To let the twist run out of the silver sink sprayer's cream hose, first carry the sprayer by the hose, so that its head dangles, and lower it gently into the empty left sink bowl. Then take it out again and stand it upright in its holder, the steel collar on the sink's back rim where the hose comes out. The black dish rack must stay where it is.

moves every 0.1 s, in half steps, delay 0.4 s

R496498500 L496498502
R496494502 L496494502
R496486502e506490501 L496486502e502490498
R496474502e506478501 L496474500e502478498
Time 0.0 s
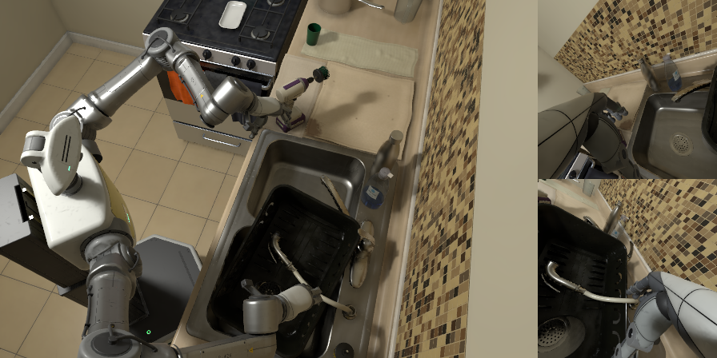C561 R522780309500600500588500548104t509490633i525612635m507613635r489613631e434686261 L505748434500600500412500452104t509510633i525388635m507387635r489387631e422716487

R496462500e506466499 L496464500e504466498
R496452500e506460501 L496454500e502460496
R498442500e502454502 L496444502e502454496
R498444502e502456502 L498446502e502454496
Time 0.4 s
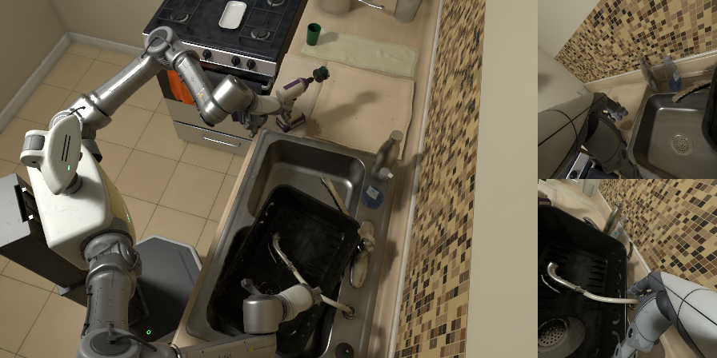C561 R522779309500600500588500548104t509490633i525612635m507613635r489613631e434685261 L505746434500600500412500452104t509510633i525388635m507387635r489387631e422715487

R496452502e504458500 L498452502e502458496
R496456500e506460501 L496456502e502460498
R496456500e506460501 L496456500e502460498
R496456500e506460501 L496458500e502460498
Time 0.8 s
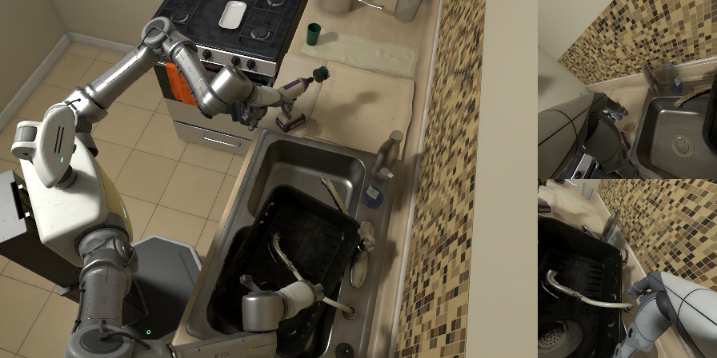C561 R522768309500600500588500548104t509490633i525612635m507613635r489613631e434677261 L505736434500600500412500452104t509510633i525388635m507387635r489387631e422706487

R496456502e506460501 L496458502e502460498
R496458502e508462499 L496458502e502462498
R498456502e508460499 L496456502e502460498
R498452500e506458501 L496454502e502458496
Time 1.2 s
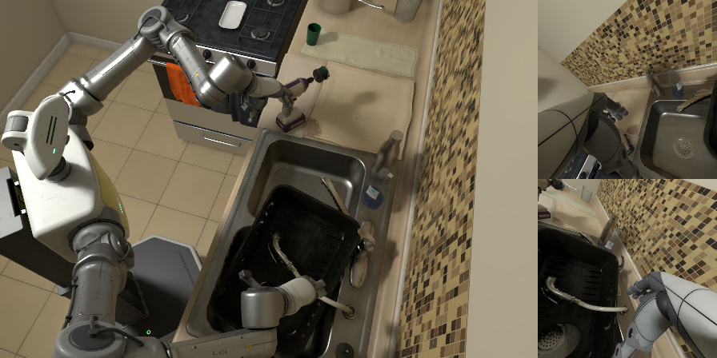C561 R522759309500600500588500548104t509490633i525612635m507613635r489613631e433667261 L505726434500600500412500452104t509510633i525388635m507387635r489387631e422697486

R496454500e506458501 L498454502e502458496
R496454500e506460501 L496454502e502458496
R496458502e508462499 L496458500e504462498
R496456502e506460501 L496458500e504460498
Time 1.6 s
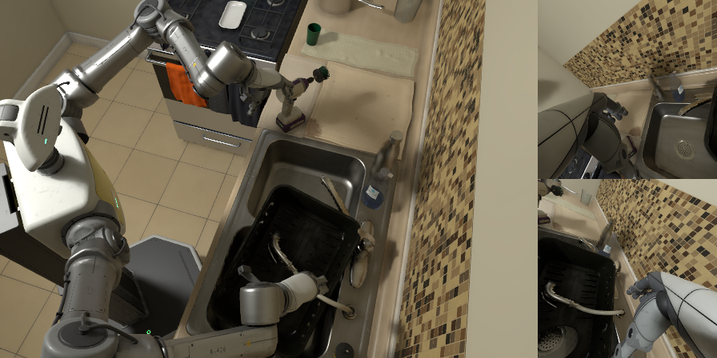C561 R522750309500600500588500548104t509490633i525612635m507613635r489613631e433659261 L505718434500600500412500452104t509510633i525388635m507387635r489387631e422688487

R496456502e506460501 L496458502e502460498
R496460500e508462499 L496460502e502462498
R496468500e512466497 L496468502e504468500
R496480500e512478499 L496480502e504480498
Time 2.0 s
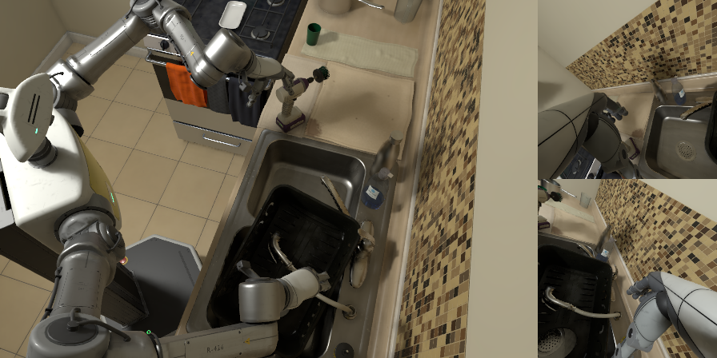C561 R522742309500600500588500548104t509490633i525612635m507613635r489613631e433650261 L505709434500600500412500452104t509510633i525388635m507387635r489387631e422679487

hold
hold
hold
hold
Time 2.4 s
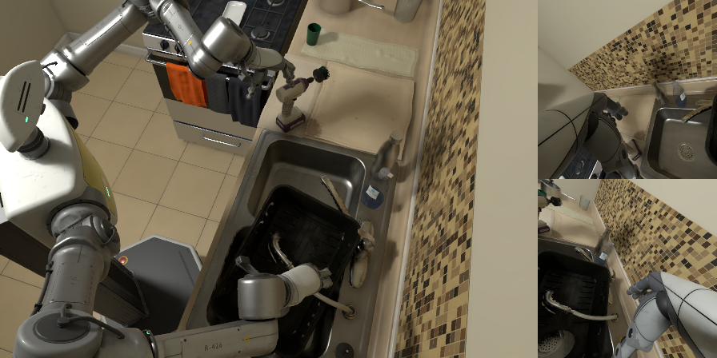C561 R522734309500600500588500548104t509490633i525612635m507613635r489613631e434641261 L505701434500600500412500452104t509510633i525388635m507387635r489387631e422671487

hold
R496496502
R499500508500498496500
R508506521503492490500
R518514534508486485500e529538477
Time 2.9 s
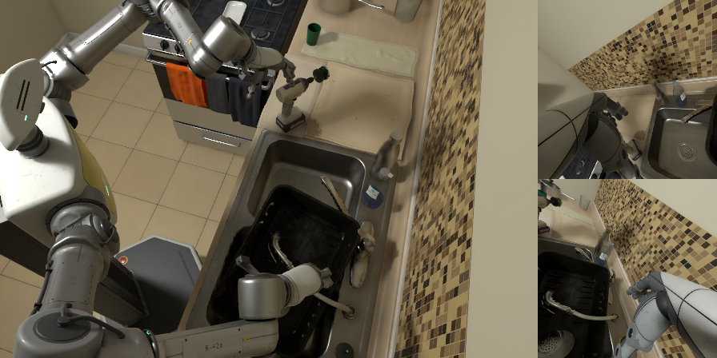C561 R523734309500600500588500548104t509490633i525612635m507613635r489613631e434640261 L505701434500600500412500452104t509510633i525388635m507387635r489387631e422670487

R527520547511482477500e538552470
R532524556510482469500
R537528561508482463500
R539530561507486461500e553606458
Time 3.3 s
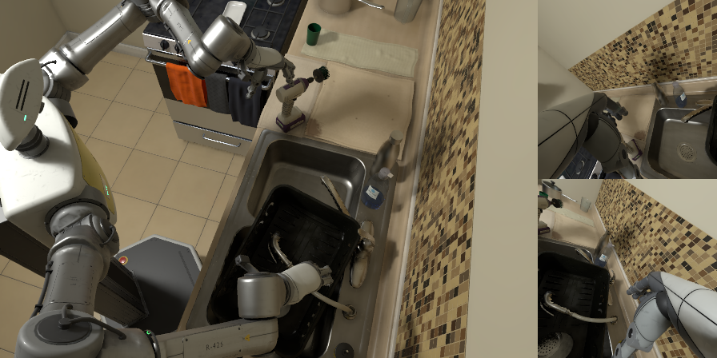C561 R523735311503600501587497550104t509490633i525612635m507613635r489613631e435642260 L505701434500600500412500452104t509510633i525388635m507387635r489387631e422670487

R540534555503492458500e553622458
R535540546497500461500
R528546538488506464500
R515558524481512474500
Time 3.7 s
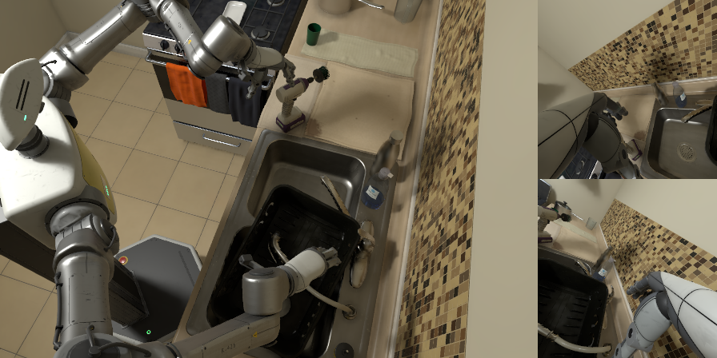C561 R532740322522597509577477560104t509490633i525612635m507613635r489613631e443654253 L505701434500600500412500452104t509510633i525388635m507387635r489387631e422670487

R500566514474514483500e539648497
R487574511467512492500e534646504
R471576507462510501500e525646513 L496498502
R459574505461506509500e518634520
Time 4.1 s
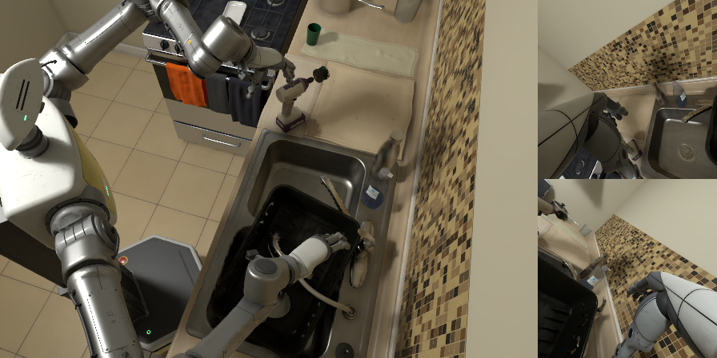C561 R541748332546588508567460562104t509490633i525612635m506613635r489613631e453680246 L505701434500600500412500452104t509510633i525388635m507387635r489387631e422670487

R453570506464500516500e511618523
R451558508468496516500e509598527
R455546507472496515500e505580525
R463532506478496514500e505558523
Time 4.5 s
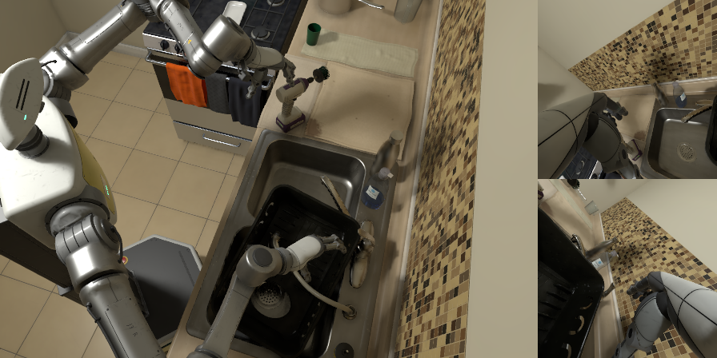C561 R540763333551584485570469565104t509490633i525612635m506613635r489613631e460709246 L505701434500600500412500452104t509510633i525388635m507387635r489387631e422670487

R475520503485496510500e506534517
R486508502e503518508
hold
hold
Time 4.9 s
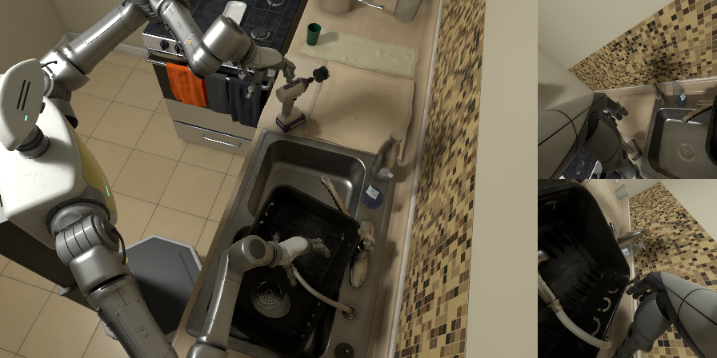C561 R531776334543584466571492570104t509490633i525612635m506613635r489613631e461729250 L505701434500600500412500452104t509510633i525388635m507387635r489387631e422670487

hold
hold
R496496502
R496494502
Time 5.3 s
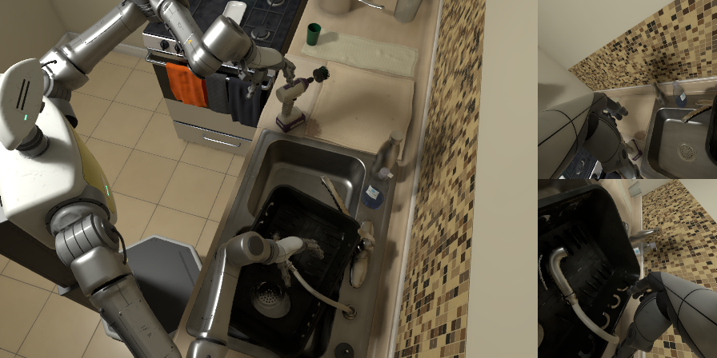C561 R528779334540583461570500572104t509490633i525612635m506613635r489613631e461734252 L505701434500600500412500452104t509510633i525388635m507387635r489387631e422670487

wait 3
R503512494t500502501i500498501m500498500r500498500 L479498508498506500500
R512528485502500500500t501506501i500494501m500494500r500494500 L460498513494512499500
R519546476t501509500i500491500m500491500r500491500 L437498523492520497500
R526556471502500502500t502510500i500492499m500489500r500489500 L420498529488526497500
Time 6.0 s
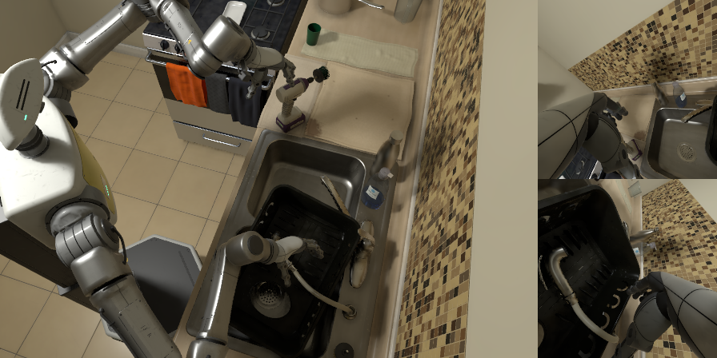C561 R527778334540583461570500572104t509490633i525612635m506613635r489613631e461733252 L505701434500600500412500452104t509510633i525388635m507387635r489387631e422670487

R528562469502498502500t502510500m500489500r500489500 L409498538488528499500
R528560471t502510500i500495499m500489500r500489500 L404498541486530500500
R521550476502500500500t502510500i500493500m500489500r500489500 L402498543486532500500
R516538482t502511500i500490500m500489500r500489500 L402498543486530500500
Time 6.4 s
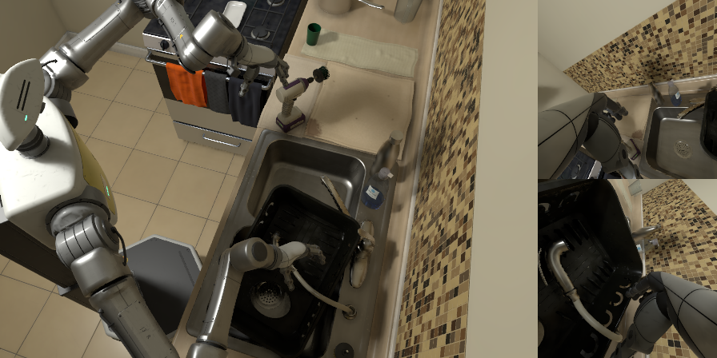C561 R530784331539584462570500572094t510496634i525605637m506607635r489607631e459735251 L498701436501600497409499459104t509510633i525388635m507387635r489387631e416672494

R512530487t502511500i500489500m500489500r500490500 L404498547488528501500e386518559
R510526487t501504500i500489500m500495500r500495500 L404500549488528501500
R507522489t500503500i500495500m500496500r500497500 L405500553488528501500
R507520491t500498500i500499500m500499500 L407500555488528501500
